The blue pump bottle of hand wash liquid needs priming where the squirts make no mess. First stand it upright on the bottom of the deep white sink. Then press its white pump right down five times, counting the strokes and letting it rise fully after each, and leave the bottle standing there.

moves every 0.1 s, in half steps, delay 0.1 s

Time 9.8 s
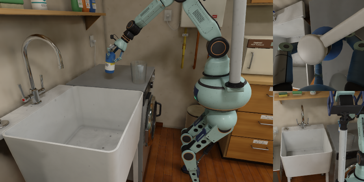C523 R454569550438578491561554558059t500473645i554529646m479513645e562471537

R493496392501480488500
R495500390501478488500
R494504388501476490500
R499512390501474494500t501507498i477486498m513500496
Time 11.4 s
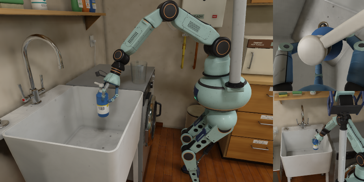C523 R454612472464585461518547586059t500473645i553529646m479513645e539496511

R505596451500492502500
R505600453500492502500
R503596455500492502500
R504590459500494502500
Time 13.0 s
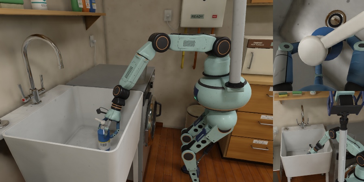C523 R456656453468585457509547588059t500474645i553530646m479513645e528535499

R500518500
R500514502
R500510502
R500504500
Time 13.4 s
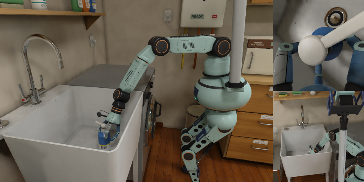C523 R456660454468585457509548588059t500473645i553530646m479513645e528539498

R500504500t501506498m513502496
Rt501506498
Rt501506498
R500504500t501505498i482491499m509501497
Rt500502499i494497500m503500499
Rt500499500i501500500m499501500
Rt500497500i502501500m497502500
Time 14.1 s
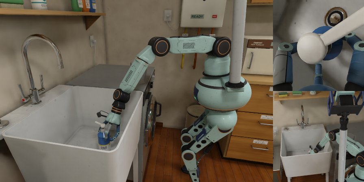C523 R456661454468585457509548588059t500473645i554529646m479512644e528540498

Rt500495500i503502500m495503500
Rt500474501i513509500m476514502
Rt500464501i517512499m467519502
Rt500468501i512509500m467518502
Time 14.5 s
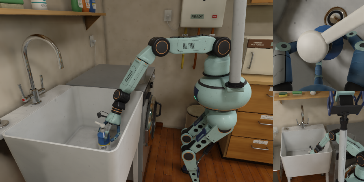C523 R456661454468585457509547588076t500463646i560533646m472517645e528540498

Ri503503501
Rt500492500i499500501
Rm497502499
Ri498499500
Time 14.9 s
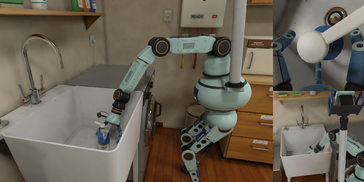C523 R456661454468585457509547588131t500431647i572541647m440534647e528540498

R500498500i496498500
R497486506i494497500
R493470515i493496500
R490452523i494497500
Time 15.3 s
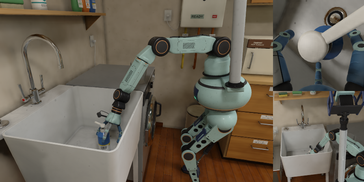C523 R456660454468585457509547588130t500429647i567539647m439535647e528539499

R489438527
R487432528
R488430521
R491430507
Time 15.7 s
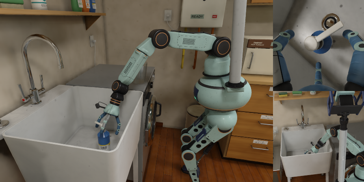C523 R453648459468584457509548588125t500430647i561536647m439535647e528529502

R493434493
R498450482
R500466478
R501484486
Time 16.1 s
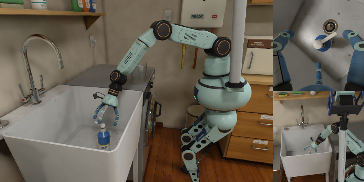C523 R452633458468585457509548588125t500430647i561536647m439535647e531518502

hold
hold
hold
Rt500515505i494497503m504497503
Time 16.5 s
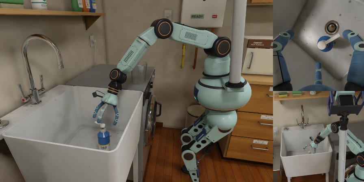C523 R452632457468585457509547588125t500430647i561536647m439535647e531517502

Rt500543508i481491507m519488508
Rt500568501i461481508m535479509
Rt500580483i458480505m542475505
Rt500564475m530482502
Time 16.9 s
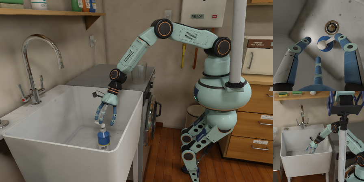C523 R452632457468585457509547588035t500497651i530521656m467518656e531517502

Rt500536480i485492500m516491500
Rt500508495i498499500m503499500
Rt500497502i499499498m502499497
Rt500488508i495495486m505497485
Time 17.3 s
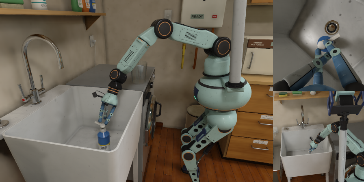C523 R452632457468585457509547588032t500530633i516514656m482510656e531517502

Rt500477511i494493467m504498467
Rt500477510i502497458m500500458
Rt500484506i507502468m495504468
Rt500488506m497505481
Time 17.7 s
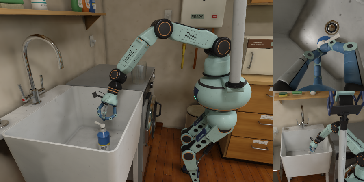C523 R452632457468585457509547588012t500512641i514506622m486505621e531517502

Rt500492503i504503497m496503497
Ri502501497m498501498
R498502500i501501498
R496512500
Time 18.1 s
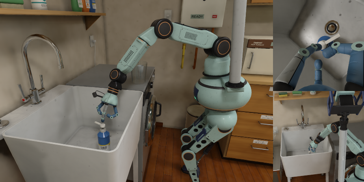C523 R452632457468585457509547588010t500501647i516509610m484509609e531517502

R496524500
R496534500
R498538500
R500536500
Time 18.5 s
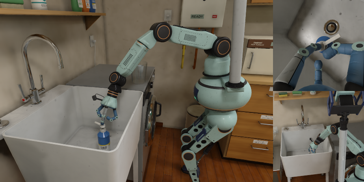C523 R451637457468585457508547588009t500500647i517510609m484509608e530522502

R500534500
R500524500
hold
Rt500501500
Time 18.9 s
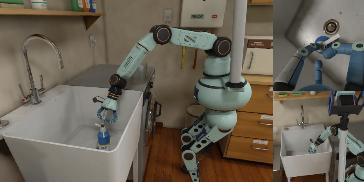C523 R451640457467584457508548587010t500499647i517510609m484509608e529525502

hold
Rt500502500
hold
hold
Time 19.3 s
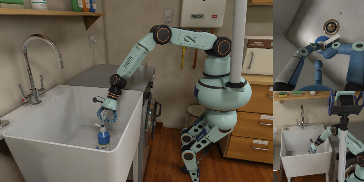C523 R451640457467584457508548587010t500499647i517510609m484509608e529525502

R500500498
R500478500t500502500
R500468498
R502474500t500502499
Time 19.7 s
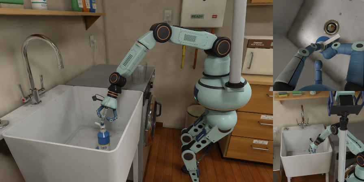C523 R451636457468584457508548587009t500500647i517510609m484509608e530522502

R500484500t500501500
R500498500t500499500
R500520500
R500538500
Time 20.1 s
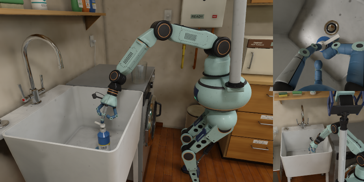C523 R451635457468585457509548588010t500501647i517510609m484509608e530519502

R498540500
R500536500
R500526500
hold
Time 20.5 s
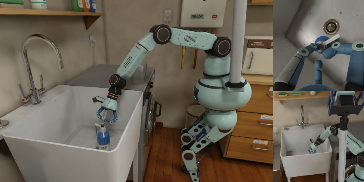C523 R451640457468584457508548587009t500500646i517510609m484509608e529525502

hold
R500516498
R500498498
R500478498
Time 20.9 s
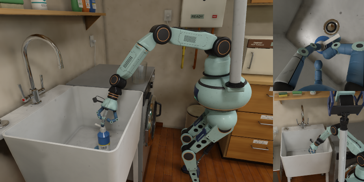C523 R451640457468584457508548587010t500499647i517510609m484509608e529525502

R500470500
R500474500
R498484498
R500496500
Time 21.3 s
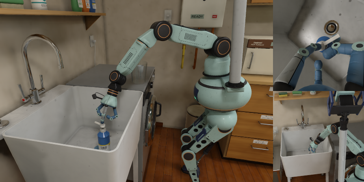C523 R451634457468584457509548588009t500500647i517510609m484509608e530520502

R500520500
R500538500
R500540500
R500536500
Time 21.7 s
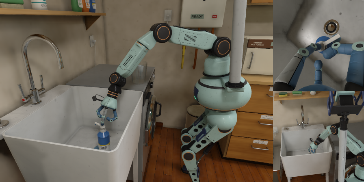C523 R451639457468584457508548588009t500500647i517510609m484509608e530522502

R500524500
R500520500
hold
R500516500
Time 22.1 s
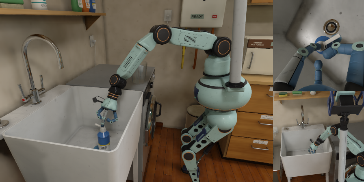C523 R451640457468584457508548587010t500499647i517510609m484509608e529525502

R500498500t500501500
R500478498
R500470498t500502500
R500474500
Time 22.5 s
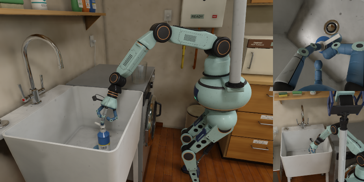C523 R451637457468584457509548587009t500500647i517510609m484509608e530522502

R498484500
R500496500t500499500
R502520500t500499500
R500538500
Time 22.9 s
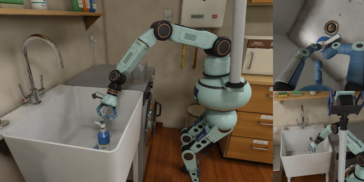C523 R451635457468585457509548588010t500500647i517510609m484509608e530520502

R498540500
R500536500
R500524500
R500520500
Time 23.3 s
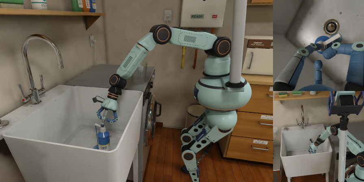C523 R451640457468584457508548587010t500500647i517510609m484509608e529524502

Rt500501500
R498516498
R500498498
R500478498
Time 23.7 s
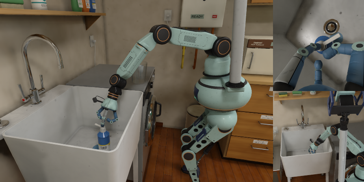C523 R451639457468584457508548587010t500500647i517510609m484509608e529524502

R498468500t500501500
R500476500
R498484500
R500496500
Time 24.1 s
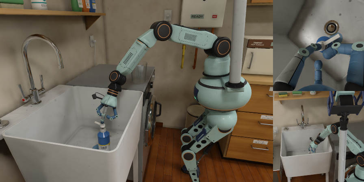C523 R451634457468584457509548588010t500500647i517510609m484509608e530520502

R500520500
R500538500
R500540500
R500536500t500499500
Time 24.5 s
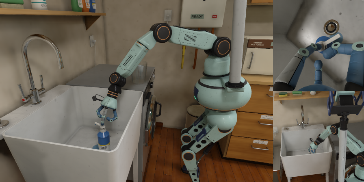C523 R451639457468584457508548588010t500500647i517510609m484509608e530522502

R500524500
R500520500
hold
R500514498t500501501
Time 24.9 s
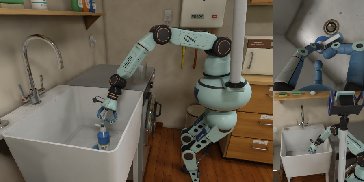C523 R451640457468584457508548587010t500499646i517510609m484509608e529525502

R500494498
R500472498
R500466500
R500478500
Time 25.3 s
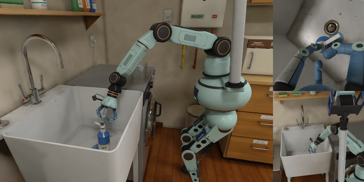C523 R451636457468584457509548587010t500500647i517510609m484509608e530522502

R498488498
R500496500
hold
hold
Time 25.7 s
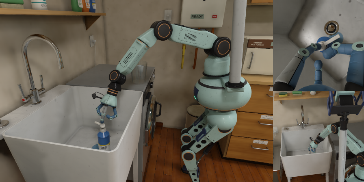C523 R451634457468585457509547588009t500500647i517510609m484509608e530519502

R502478502
R504454504
R509428509
R514412519
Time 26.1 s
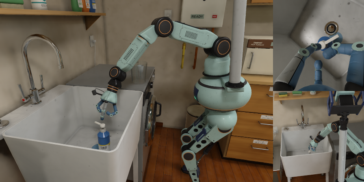C523 R452627458468584457509548588009t500500647i517510609m484509608e531515502

R521402530
R528402535
R532408539
R532418541
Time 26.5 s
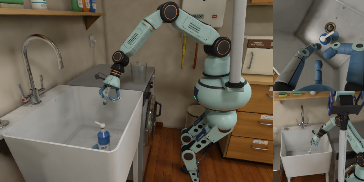C523 R457607464467584457508548587009t500500647i517510609m484509608e538498507

R528436535
R521458524
R509478513
hold
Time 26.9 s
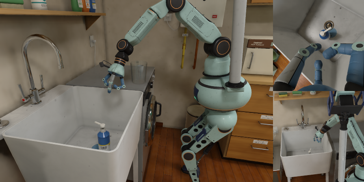C523 R462594471467584457508548588009t500500647i517510609m484509608e546485512

hold
hold
Rt500499500m500500501
Rt500488504i503502511m497502511
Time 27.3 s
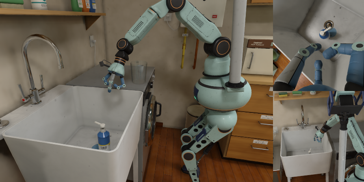C523 R462594471468585457509548588009t500500647i517510609m484509608e547484512

Rt500466508i517510531m482510531
Rt500437504i540523537m460523537
Rt500433496i548527525m452528525
Rt500454492i534520509m466520509
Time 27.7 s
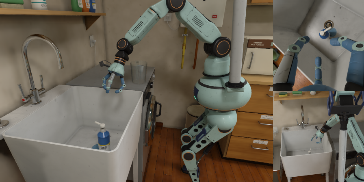C523 R462594471468585457509548588082t500452655i543525645m457524645e547485512

Rt500478493i517510499m483510499
Ri507504499m492505499
Ri504502499m496503499
hold
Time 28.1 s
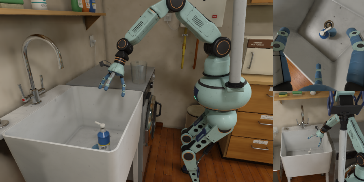C523 R462594471468585457509548588142t500419647i570540647m430541647e547485512

hold
hold
hold
hold
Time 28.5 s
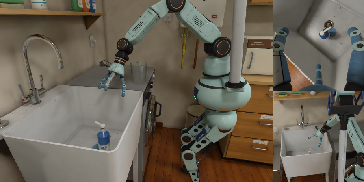C523 R462594471468585457509548588142t500418647i571541647m429541647e547485512

hold
hold
hold
hold
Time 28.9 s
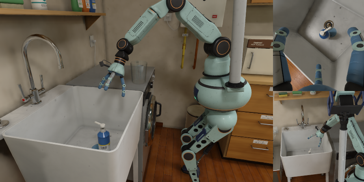C523 R462594471468585457509548588142t500418647i571541647m429541647e547485512

hold
hold
hold
hold
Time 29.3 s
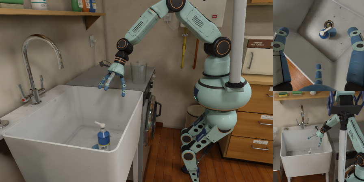C523 R462594471468585457509548588142t500418647i571541647m429541647e547485512

done
